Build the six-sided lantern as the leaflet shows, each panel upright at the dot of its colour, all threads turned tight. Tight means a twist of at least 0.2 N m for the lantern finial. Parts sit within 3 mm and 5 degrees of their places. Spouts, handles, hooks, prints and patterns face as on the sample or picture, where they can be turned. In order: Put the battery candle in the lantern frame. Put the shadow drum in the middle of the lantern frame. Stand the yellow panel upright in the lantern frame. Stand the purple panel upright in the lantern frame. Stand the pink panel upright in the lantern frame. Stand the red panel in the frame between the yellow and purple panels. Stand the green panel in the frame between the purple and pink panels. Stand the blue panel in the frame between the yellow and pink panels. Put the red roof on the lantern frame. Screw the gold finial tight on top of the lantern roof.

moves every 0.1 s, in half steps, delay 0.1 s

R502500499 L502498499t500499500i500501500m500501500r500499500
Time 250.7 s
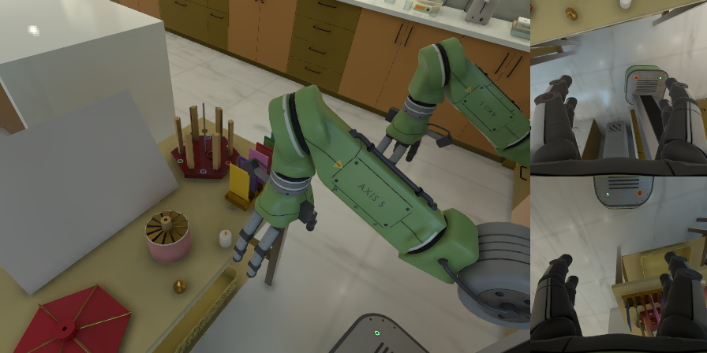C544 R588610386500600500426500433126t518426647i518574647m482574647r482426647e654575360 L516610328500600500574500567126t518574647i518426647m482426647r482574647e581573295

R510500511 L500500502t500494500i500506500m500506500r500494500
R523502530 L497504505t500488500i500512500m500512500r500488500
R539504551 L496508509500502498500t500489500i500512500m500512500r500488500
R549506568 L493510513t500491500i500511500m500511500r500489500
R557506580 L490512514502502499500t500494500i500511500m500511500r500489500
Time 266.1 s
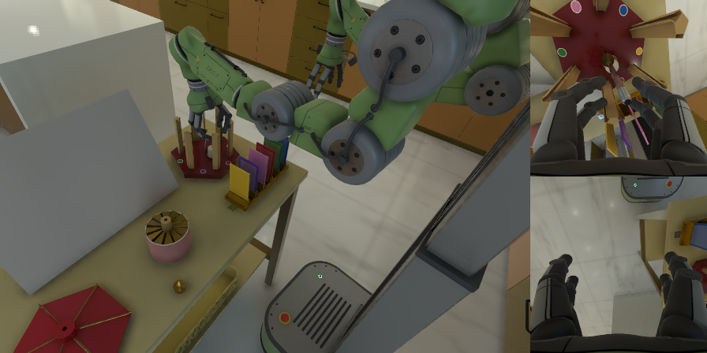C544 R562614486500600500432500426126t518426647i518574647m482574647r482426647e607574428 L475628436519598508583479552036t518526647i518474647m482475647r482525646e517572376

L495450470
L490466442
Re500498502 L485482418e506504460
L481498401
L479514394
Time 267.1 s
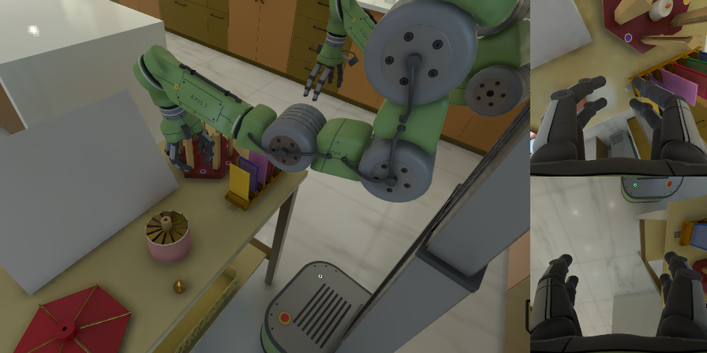C544 R562614486500600500432500426126t518426647i518574647m482574647r482426647e607574428 L466630398520598508583478552036t518526647i518474647m482474647r482525646e522574358

L500536492
L503512497
hold
hold
hold
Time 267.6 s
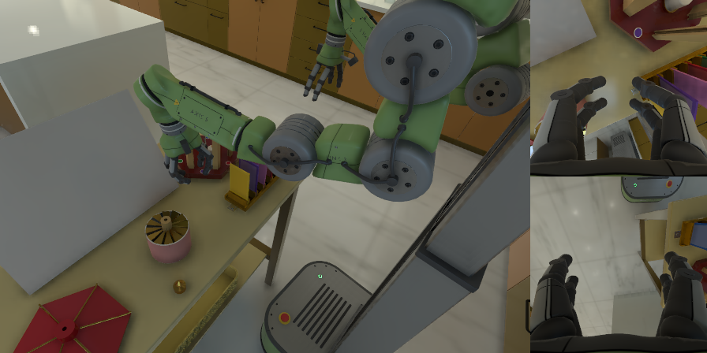C544 R562614486500600500432500426126t518426647i518574647m482574647r482426647e607574428 L466636396520598508583479552036t518526647i518474647m482474647r482525646e523578356

hold
L500498500
hold
hold
hold
R502492499 L500492500
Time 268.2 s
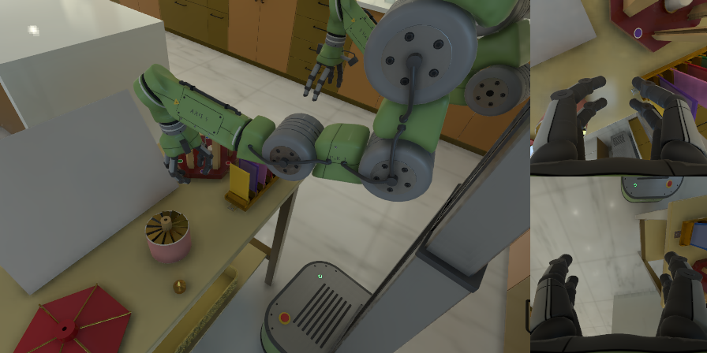C544 R562614486500600500432500426126t518426647i518574647m482574647r482426647e607574428 L466636396520598508583479552036t518526647i518474647m482474647r482525646e522578356

R502478499e500486502 L500476500e498492501
R502476499e500484502 L502476499e500488500
R502484499e500486502 L502482499e500488500
R500486498e500486502 L502486499e500488502
R500484498e500486502 L502484499e498486501
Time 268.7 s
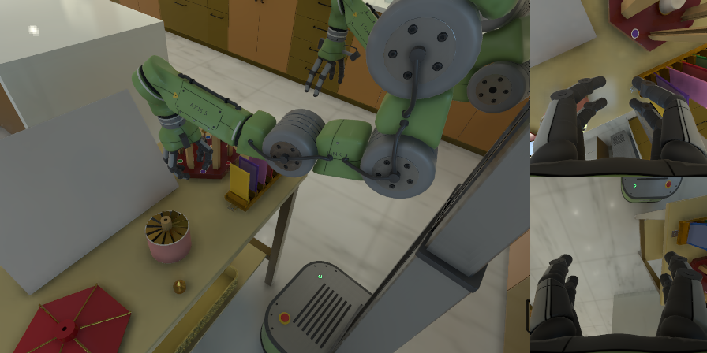C544 R562609486500600500432500426126t518426647i518574647m482574647r482426647e607571428 L466631396520598508583479552036t518526647i518474647m482474647r482525646e522576357

R502486500e500488502 L502486499e500486500
R502486500e500488502 L500488498e500486500
R502486499e500486500 L500486498e498486501
R502484499e500486500 L502484500e500486502
R502486499e500488500 L502486500e500488500
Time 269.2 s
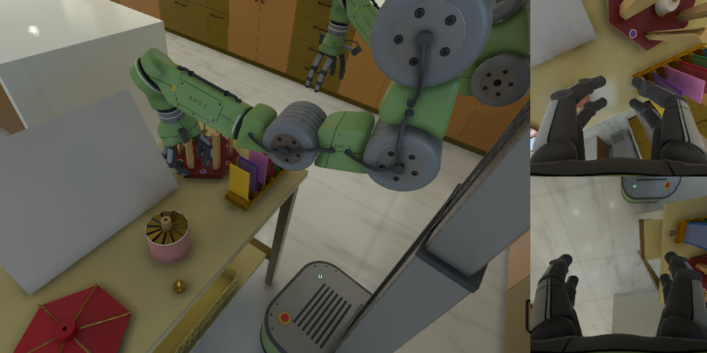C544 R562605486500600500432500426126t518426647i518574647m482574647r482426647e607567428 L466628396520598508583479552036t518526647i518474647m482474647r482525646e522572357

R502486499e500488502 L502486499e500488500
R500488498e500488500 L502486499e500488500
R500488498e500488500 L500486498e500488500
R502488499e500488500 L500488498e500488502
R502486499e500488502 L502486499e500488500
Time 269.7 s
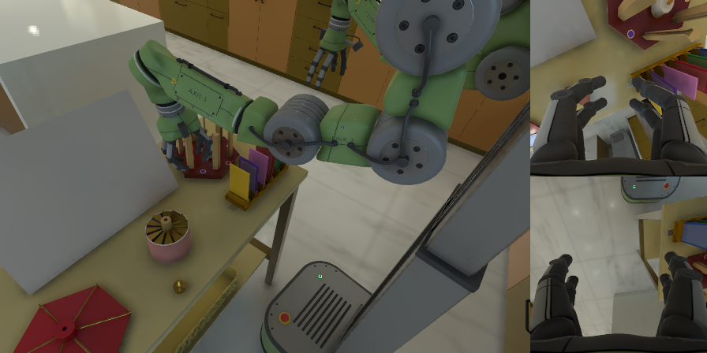C544 R562602486500600500432500426126t518426647i518574647m482574647r482426647e607563428 L466624396520598508583479552036t518526647i518474647m482474647r482525646e522569357

R502486499e500488502 L502486499e500488500
Re500492502 Le500490502
Re500496500 Le500494502
hold
hold
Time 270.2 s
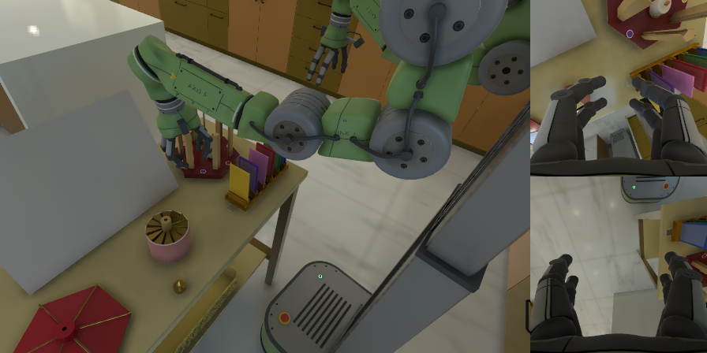C544 R562600486500600500432500426126t518426647i518574647m482574647r482426647e607561428 L466622396520598508583479552036t518526647i518474647m482474647r482525646e522566356

hold
L498500489500510502500
L496502476499520504500
L493504463499528506500
L491506454499532506500
L489508452499536506500
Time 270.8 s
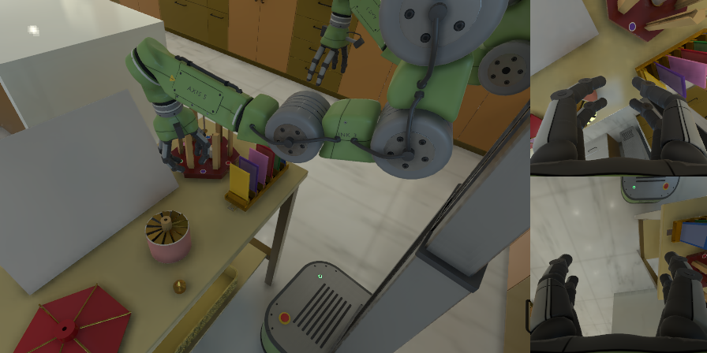C544 R562600486500600500432500426126t518426647i518574647m482574647r482426647e607561428 L464623392518598505590481540036t518526647i518474647m482474647r482525646e523567355

L489506452498536508500
L489506452498536508500
L489508452500536508500
L489506452501536506500
L490506450501538506500
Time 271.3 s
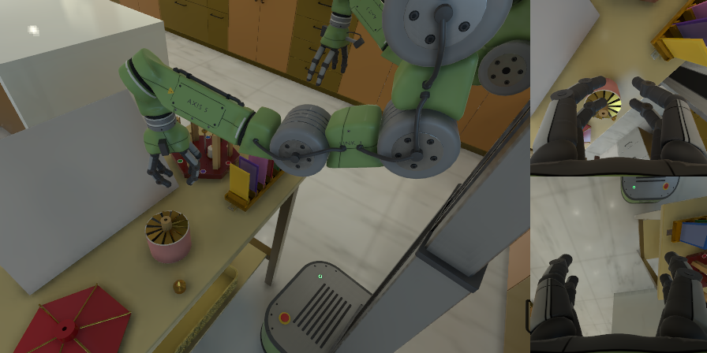C544 R562600486500600500432500426126t518426647i518574647m482574647r482426647e607561428 L461625378512599499599488508036t518526647i518474647m482474647r482525646e525572352

L490508450500538508500
L489508452502536507500
Re500498502 L489506452502536507500e505526487
L489506452502536507500
L489506452502536507500
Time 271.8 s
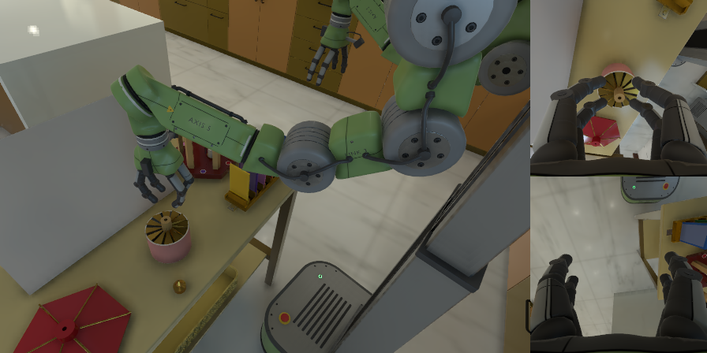C544 R562600486500600500432500426126t518426647i518574647m482574647r482426647e607561428 L457628365505600498596494473036t518526647i518474647m482474647r482525646e528578348

L489506454502534507500
L493506463503528505500
L496502472501520502500
L499500485500510502500
hold
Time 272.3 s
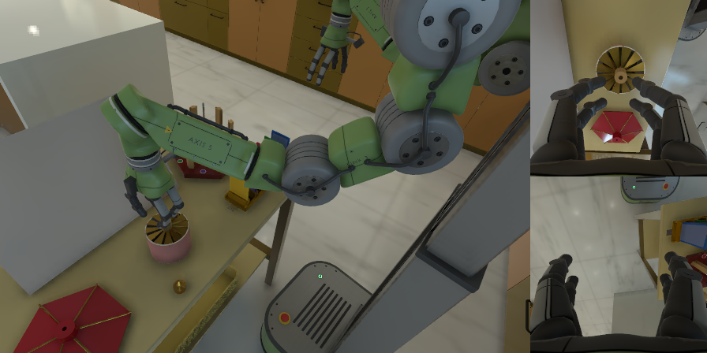C544 R562600486500600500432500426126t518426647i518574647m482574647r482426647e607560428 L454630354501600500585500447036t518526647i518474647m482474647r482525646e529582345

hold
L502498500500500500500
L502502500
L502522499
L503542497t500496500i500503500m500503500r500498500
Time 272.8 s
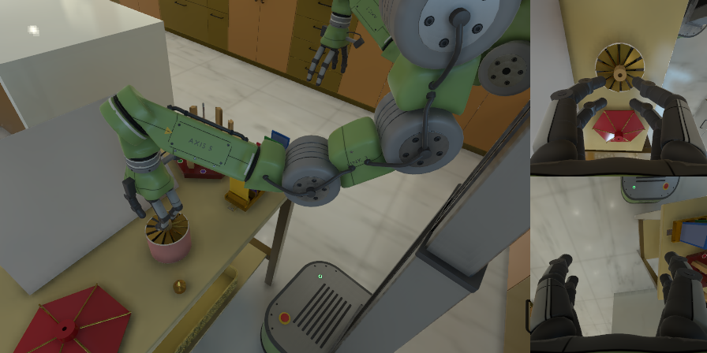C544 R562600486500600500432500426126t518426647i518574647m482574647r482426647e607560428 L454630354500600500584500446036t518526647i518474647m482474647r482525646e529582345

L503546497t500494500i500505500m500505500r500495500
L502538499t500494500i500505500
L502520499t500494500i500505500m500505500r500495500
L502504499t500495500i500505500m500505500r500495500
Li500505500m500505500
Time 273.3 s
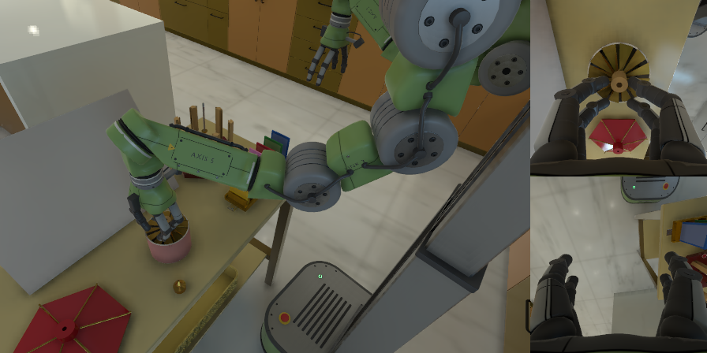C544 R562600486500600500432500426126t518426647i518574647m482574647r482426647e607560428 L454640353500600500584500446024t518519647i518479647m482479647r482521646e530585345

Lt500493497i500509497m500508497r500492497
Lt500488495i500517493m500515494r500485494
Lt500488495i500517493
L502496500500502500500t500491496i500513495m500505498r500495498
L501474502500506500500t500493497i500510496m500498501r500502501
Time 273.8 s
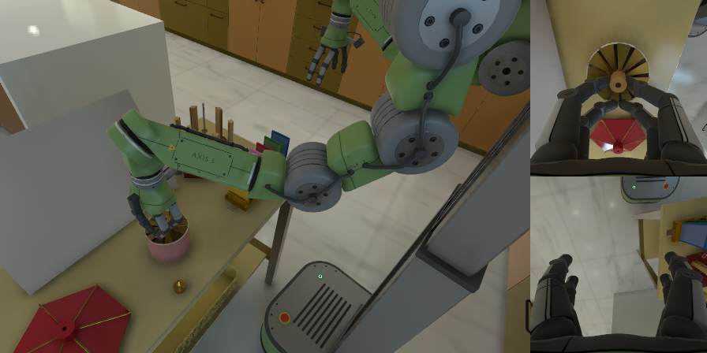C544 R562600486500600500432500426126t518426647i518574647m482574647r482426647e607560428 L454640353500600500584500446017t518516646i518483646m482493642r482507642e530585345

L502448509500512500500t500495498i500508497m500496502r500504502
L505428528500524500500i500506498m500495502r500505502
L507420547500534500500t500495498
L507422564500538500500i500507498r500502501
L509426574500538498500t500494498i500509497m500501499r500499499
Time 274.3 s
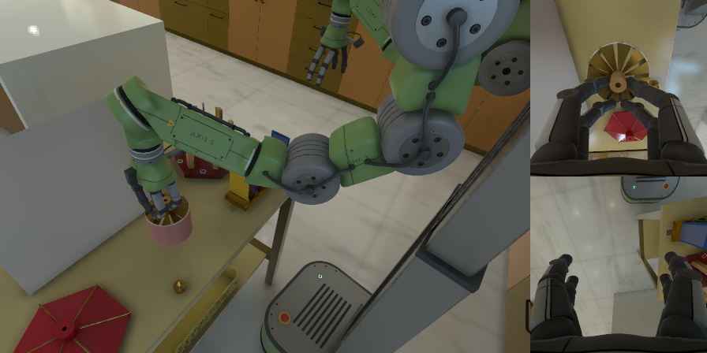C544 R562600486500600500432500426126t518426647i518574647m482574647r482426647e607560428 L454626359499600500573500432018t518516646i518482646m482489644r482511644e529580346

L509430580500538498500t500493497i500511496m500504498r500496498
L508432584500538498500i500512496
L509436589502538499500t500491497i500513496m500505499r500495499
L511436591502538500500t500490497i500514495m500504499r500496499
L513440592500536500500
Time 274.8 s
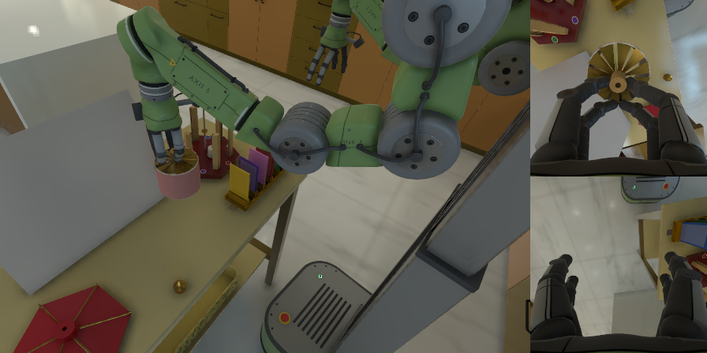C544 R562600486500600500432500426126t518426647i518574647m482574647r482426647e607560428 L456607382500600500544500410017t518516646i518482646m482492643r482508642e524569354

L512440594500536500500t500492497i500512496m500501500r500499500
L510442593502536499500t500494498i500509497m500497501r500503501
L510446593502536499500t500496499i500507498m500495502r500505502
L510448593502538500500t500497499i500505498m500494502r500506502
L510450593502538500500t500497499i500504499m500495502r500505502
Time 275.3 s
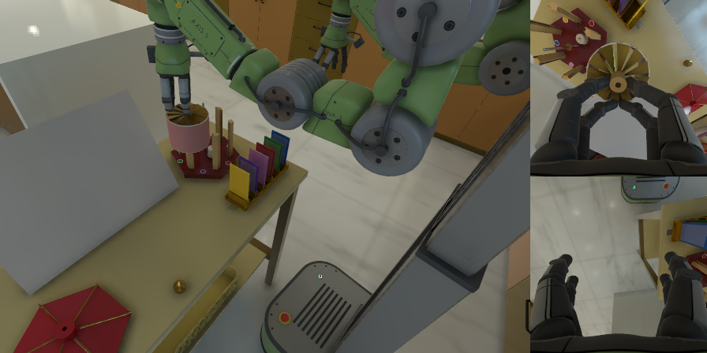C544 R562600486500600500432500426126t518426647i518574647m482574647r482426647e607560428 L459591408500600499510499401018t518516647i518482646m482491643r482509643e518556366

L511454589502538500500t500497499i500503499m500496501r500504501
L510460585502538500500r500503501
L509468580502538500500i500504499
L509478574502538500500t500496498i500507498m500502499r500499499
L509492566502536500500t500495498i500508498m500504499r500496499
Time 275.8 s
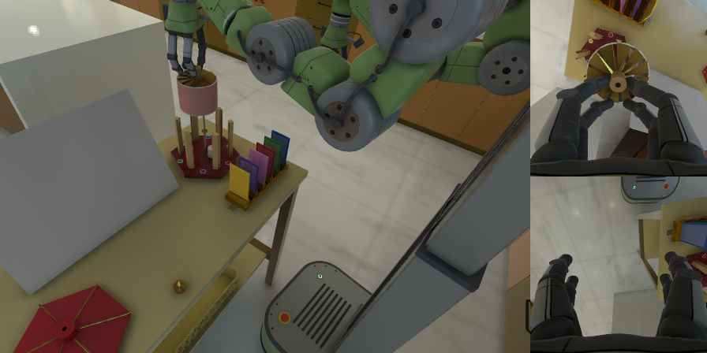C544 R562600487500600500432500426126t518426647i518574647m482574647r482426647e607560428 L462580433500600500473500404019t518516647i518481647m482485645r482515645e512545381

L507506555502534500500t500494498i500509497
L504520534502528500500t500492497i500511496m500505498r500494498
L503528515502522500500t500493498m500503499r500496499
L501520502t500494498i500509497m500501500r500499500
Lt500495498i500507498m500498501r500502501
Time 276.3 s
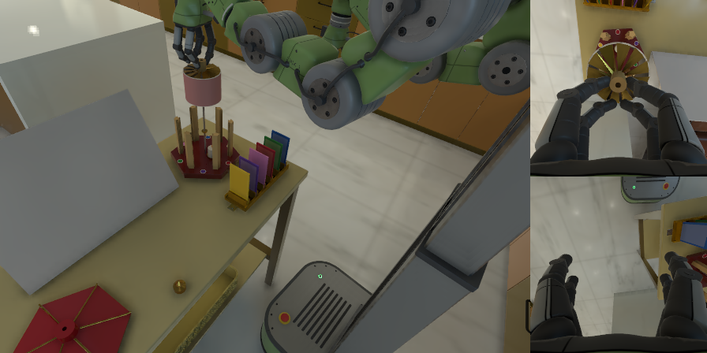C544 R562600487500600500432500426126t518426647i518574647m482574647r482426647e607560428 L463583446501600500447500415018t518516647i518482646m482491643r482509644e510547391

L503498497t500496498i500506498m500496501r500504501
Lt500497499i500505499m500496501r500505501
Li500504499m500496501r500504501
Lt500495499i500507498m500501500r500499500
L500500498t500493498i500510497m500504499r500495499
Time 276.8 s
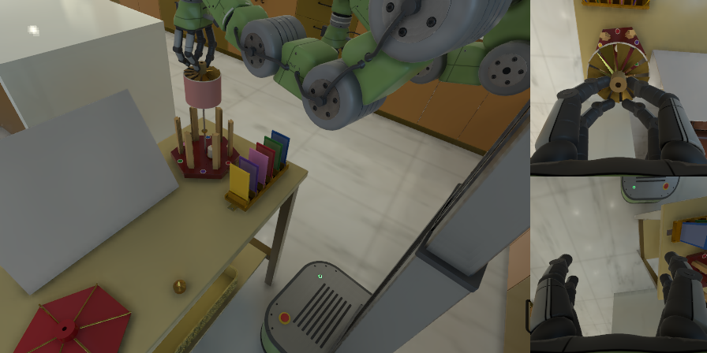C544 R562600486500600500432500426126t518426647i518574647m482574647r482426647e607560428 L463584446500600500446500416019t518516647i518482647m482487645r482514645e510548391

L501504496i500511496
L503516497i500510497r500498499
L503534497t500495498i500507497m500499500r500502500e502520499
L503554497500502502500i500506498m500497501r500504501e505526495
L500570498t500496499i500505499m500496502r500504502
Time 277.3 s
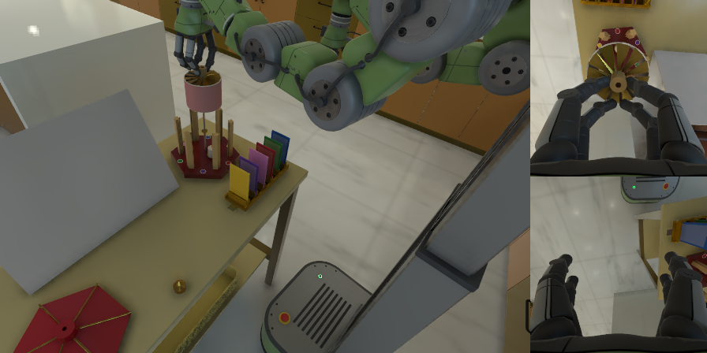C544 R562600486500600500432500426126t518426647i518574647m482574647r482426647e607560428 L463588446500600500446500416018t518516647i518482646m482490644r482510644e510551390

L500570498500500500500t500497499i500504499m500496501r500504501
L500552498m500497501
L503538497i500504499
L503528497
L503528497i500506498m500501500r500499500
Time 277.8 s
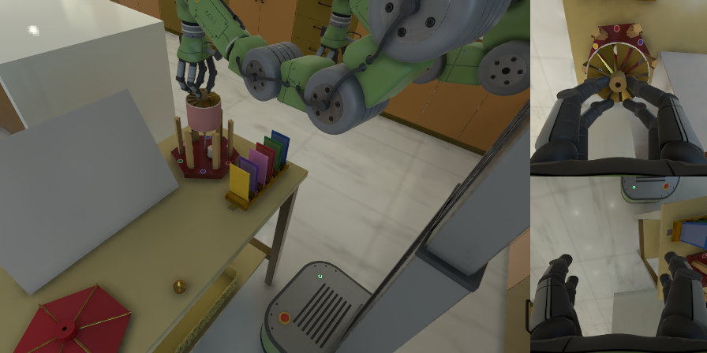C544 R562600487500600500432500426126t518426647i518574647m482574647r482426647e607561428 L463604446500600500445500416019t518516647i518481647m482485646r482515645e511559389

L502534499t500496499
L500546498i500507498r500498500
L500558498
L502566499i500505499r500500501
L502562499t500496499i500504499m500499500r500501501
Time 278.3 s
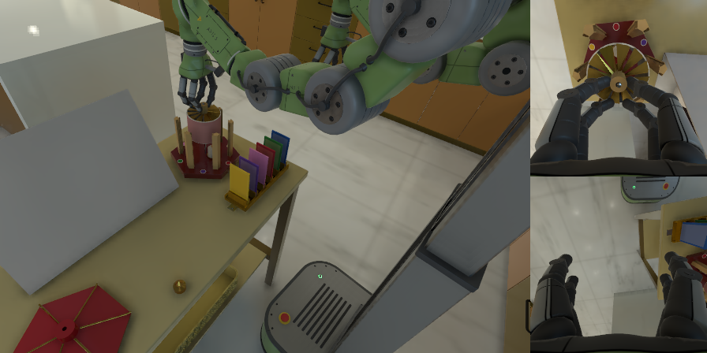C544 R562600486500600500432500426126t518426647i518574647m482574647r482426647e607561428 L463616446500600500445500416018t518516647i518482647m482486646r482514645e512565388

L502552499t500497499i500503499r500502500
L502538499m500498500r500502500
L502522499
L503508497i500503499
Lt500497499
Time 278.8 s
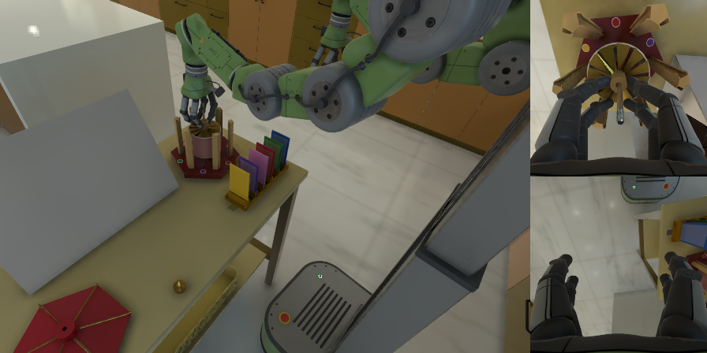C544 R562600486500600500432500426126t518426647i518574647m482574647r482426647e607561428 L463629446500600500445500416019t518517647i518482647m482485646r482516646e513569387

hold
L502500499t500496499i500504499m500501500r500499500
Lt500498499i500502499
L502500499t500501500i500499500m500499500r500501500
hold
L500500498t500502500i500498500m500497500r500503500
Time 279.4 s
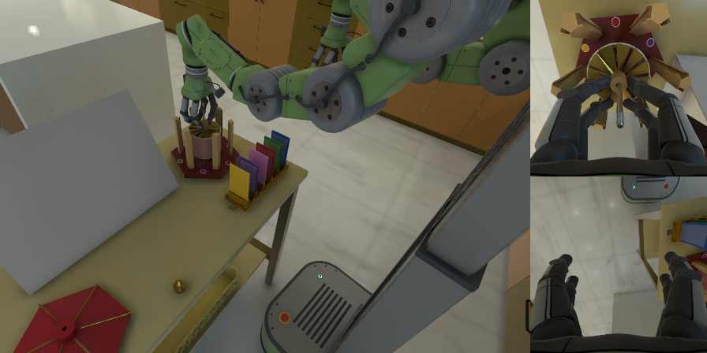C544 R562600486500600500432500426126t518426647i518574647m482574647r482426647e607561428 L463629446500600500445500416020t518517647i518482647m482485646r482515646e513569387

Lt500502500i500497500m500497500r500503500
Lt500503500i500497500m500496500r500504500
L500486498t500507499i500494500m500493500r500506500
L502464499t500505500i500497500m500495501
L502436499t500503500i500498500m500496501r500504501
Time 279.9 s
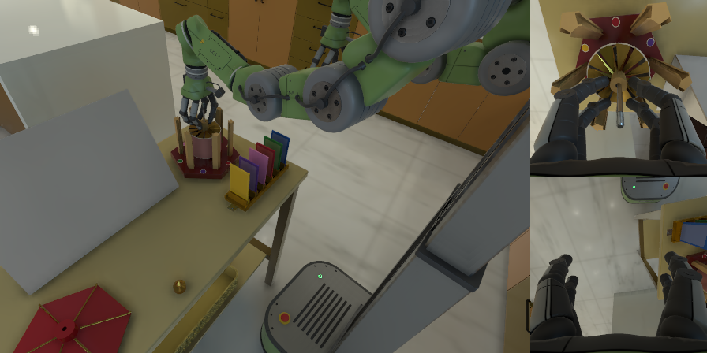C544 R562600487500600500432500426126t518426647i518574647m482574647r482426647e607561428 L463629446500600500445500416028t518522647i518478647m482480646r482520646e513569387

L503414497
L501410496t500494500i500505500m500504501r500496501
L501424496m500505500r500495500
L507442489t500493500i500505500m500505500r500494500
L516462475t500498499r500498499
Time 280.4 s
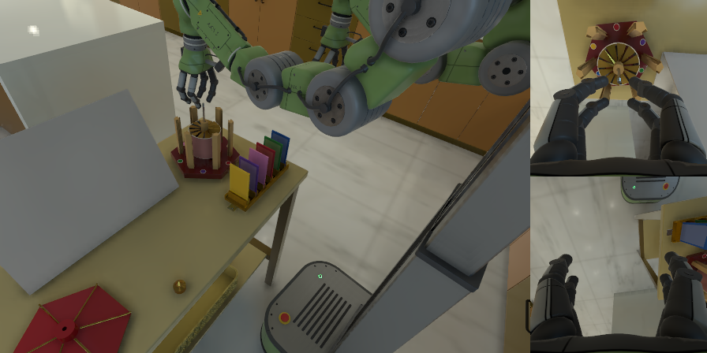C544 R563600486500600500432500426126t518426647i518574647m482574647r482426647e607561428 L463609446500600500445500416026t518520647i518479647m482479647r482521647e512562388

R500498498 L532482454t500492497i500510497m500510497r500490497
L547498435500502500500t500498500i500502500m500502500r500497500
L556510421t500496499i500506498m500506498r500494498
L559518418t500491497i500513495m500513495r500488495
L559526418499502498500t500502501i500499501m500498501r500502501
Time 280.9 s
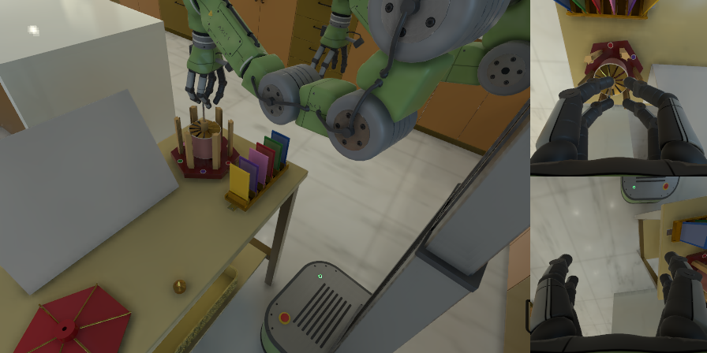C544 R562600487500600500432500426126t518426647i518574647m482574647r482426647e607560428 L472605433499600501445500417013t518514646i518485646m482486646r482514646e521565376

L557530419
L556532421m500492503
L556536421i500496501
Re500502500 L554540423498502500500e563510429
L553546426
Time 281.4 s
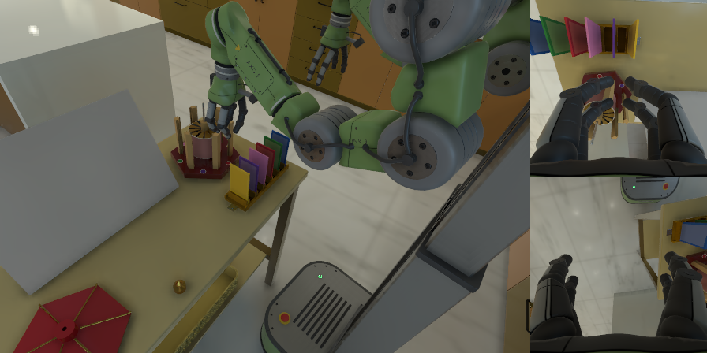C544 R562600487500600500432500426126t518426647i518574647m482574647r482426647e607560428 L488612411500600501444500417015t518516647i518485646m482485646r482515646e538574356

L543548441
L528546462
L513532481
hold
hold
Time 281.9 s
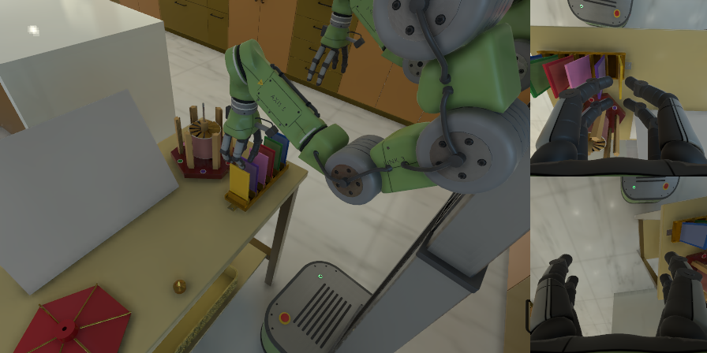C544 R562600486500600500432500426126t518426647i518574647m482574647r482426647e607561428 L497624397499600500443500418016t518516647i518484647m482484646r482516647e550578343

hold
hold
L502516499
L500534498t500496500i500503500m500502500r500497500
L500536498t500494500i500505500m500504500r500495500
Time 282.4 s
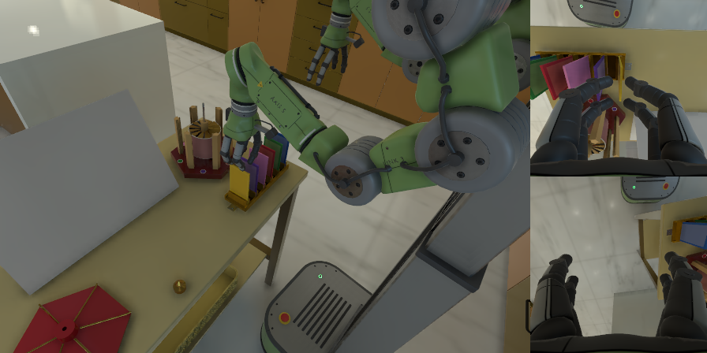C544 R562600486500600500432500426126t518426647i518574647m482574647r482426647e607561428 L497626398500600500443500418016t518516647i518484647m482484646r482516647e550578343

L500530498t500494499m500504500
L500518498t500494500i500505500m500505500r500495500
L500504498t500495500i500505500m500505500r500495500
Lt500495500i500505500m500505500r500495500
Lt500499500i500501500m500505500r500495500
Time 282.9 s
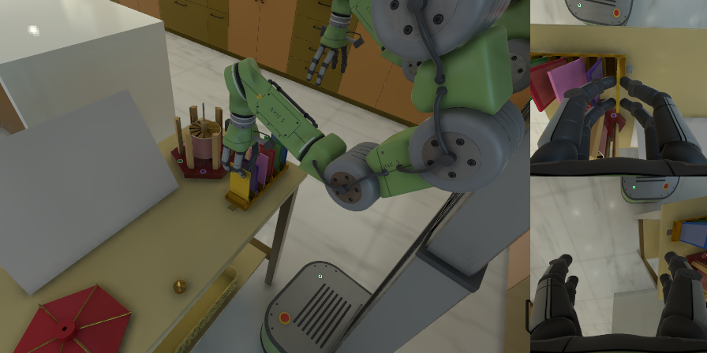C544 R562600487500600500432500426126t518426647i518574647m482574647r482426647e607561428 L497632397500600500443500418002t518508647i518490647m482490647r482509647e550581343

Lt500496498i500505498m500504498r500496498
Lt500491495i500513494m500511494r500489494
L500496498t500486493i500520490m500518490r500482490
L500476498t500486493i500521489m500519490r500481490
L500452500
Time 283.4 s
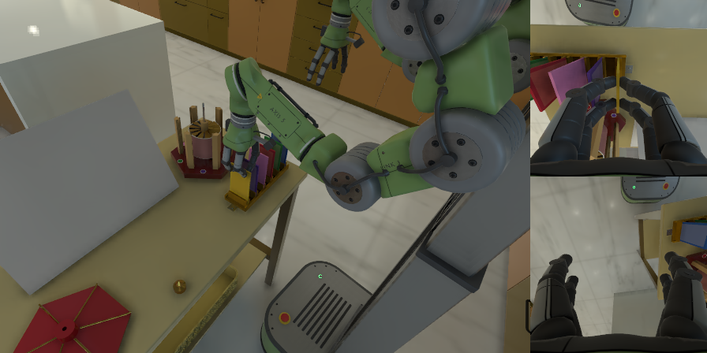C544 R562600487500600500432500426126t518426647i518574647m482574647r482426647e607561428 L497632397500600500443500418000t518506646i518491647m482492646r482507646e550581343

L493438502500502500500
L483432504500506500500i500520490r500482491
L460430513498508500500
L439430522498508500500
L425434529500508500500
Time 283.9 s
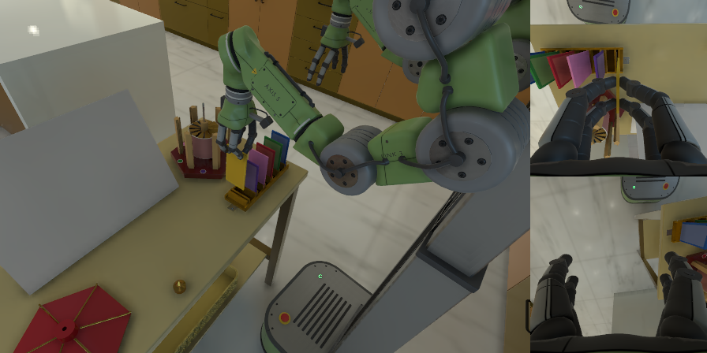C544 R563600486500600500432500426126t518426647i518574647m482574647r482426647e607561428 L492616399500600500440500420000t518506646i518492646m482492646r482507646e545574347

L424438535500510500500
L440434545500510500500
L457428557502510500500
L478426565502510500500
L493424570500510502500
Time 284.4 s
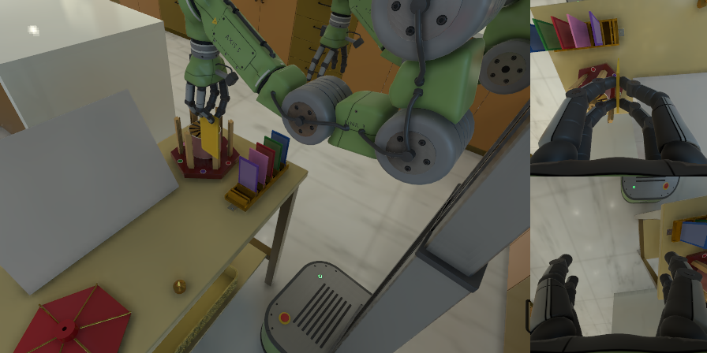C544 R562600487500600500432500426126t518426647i518574647m482574647r482426647e607561428 L474598411501600500433500425000t518506646i518492646m482492646r482507646e528560362

L505426573500508502500
L515428574502508500500
L521432575502510500500
L523438576502510500500
L524454578502510500500
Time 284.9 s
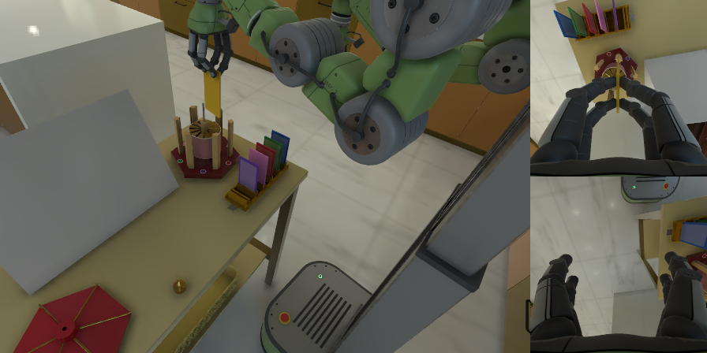C544 R562600487500600500432500426126t518426647i518574647m482574647r482426647e607561428 L475578432500600499427500432000t518506646i518492646m482492646r482507646e522542376

L525476574500512500500
L520508561500514500500
L515540547502514500500e498526533
L511570531502512500500e503542513
Re497500503 L506586516502510500500e505550505
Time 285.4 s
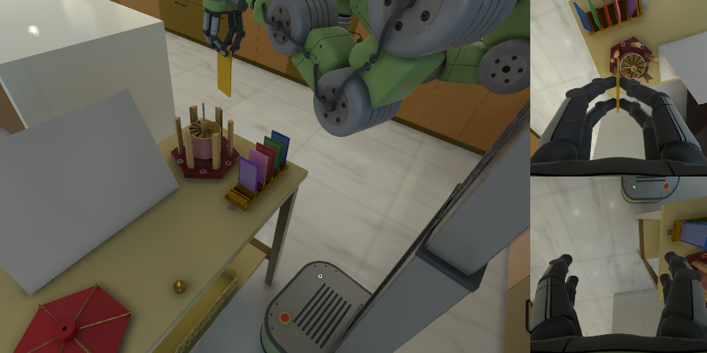C544 R562600487500600500432500426126t518426647i518574647m482574647r482426647e607561428 L481576451501600498419500441000t518506646i518492646m482492646r482506646e520537389

L503576505502508500500e502546499
L502556500502506500500
L501530496
L501508496
hold
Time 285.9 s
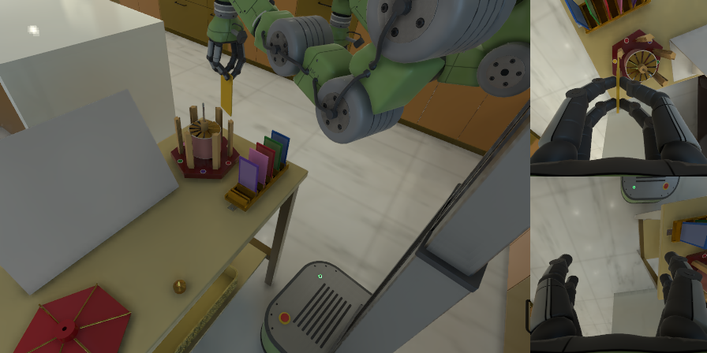C544 R562600487500600500432500426126t518426647i518574647m482574647r482426647e607561428 L482592454500600499416500446000t518506646i518492646m482492646r482507646e521546390

hold
hold
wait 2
L499498496
hold
hold
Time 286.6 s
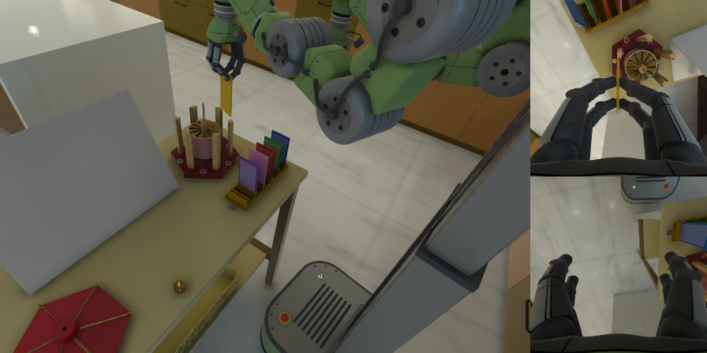C544 R562600487500600500432500426126t518426647i518574647m482574647r482426647e607561428 L482593453500600499416500446000t518506646i518492646m482492646r482507646e521547390

hold
L500502498500502500500
L500508498
L500516498
L501526496
L501542496
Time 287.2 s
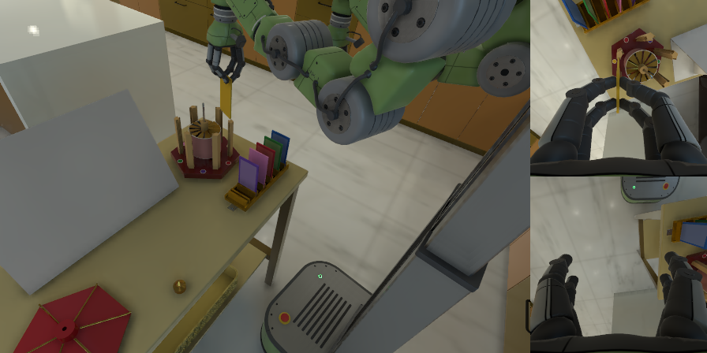C544 R562600487500600500432500426126t518426647i518574647m482574647r482426647e607561428 L482596453500600499415500447000t518506646i518492646m482492646r482507646e521548390

L500558498
L500578498
L501592496
L501592496
L501580496502502500500
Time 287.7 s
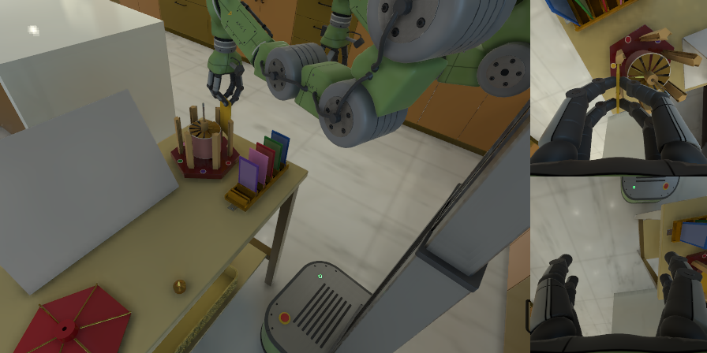C544 R562600487500600500432500426126t518426647i518574647m482574647r482426647e607561428 L482616453501600499415500447000t518506646i518492646m482492646r482507646e522558389

L503560497
L503538497
L503518497
hold
L500500498
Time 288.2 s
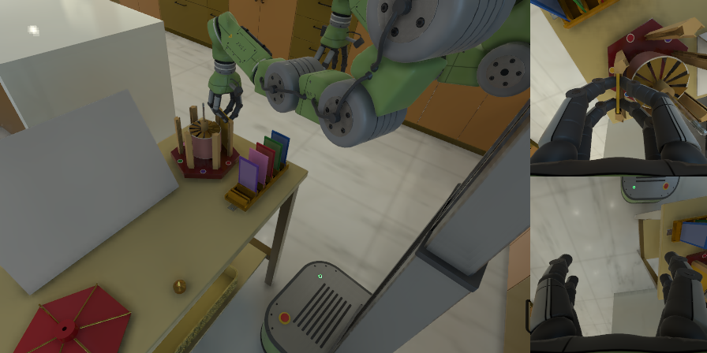C544 R562600487500600500432500426126t518426647i518574647m482574647r482426647e607561428 L482628453501600499415500448000t518506646i518492646m482492646r482507646e522564388

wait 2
Lt500490496i500516493m500514494r500487494
L501500496t500497499i500506498m500505498r500495498
Lt500501500i500499500m500499500r500501500
Lt500501500i500499500m500499500r500501500
L502500499t500502500i500498500m500498500r500502500
L502496499t500502500i500498500m500498500r500502500
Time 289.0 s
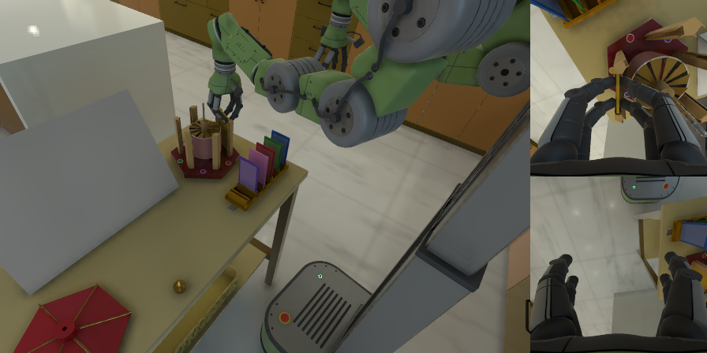C544 R562600487500600500432500426126t518426647i518574647m482574647r482426647e607561428 L482628453501600499415500448002t518508647i518490647m482490646r482508646e522564388

L500474498t500507500i500495500m500494500r500506500
L501452496t500503500i500498500m500498500r500502500
L504448491500496500500t500505500i500496500m500495500r500505500
L509458482500492500500m500498500
L519472457500486500500
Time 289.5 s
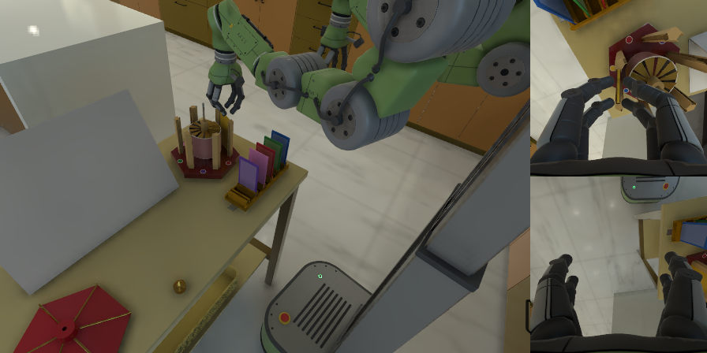C544 R562600487500600500432500426126t518426647i518574647m482574647r482426647e607561428 L482619452500600500416500446013t518514647i518485647m482485646r482513646e523562387

L532488429500480500500m500499500r500502500
L540502411500478500500
L545510402498476500500e547528419
L545516400498476500500e549526417
L545520400499478498500e551522416
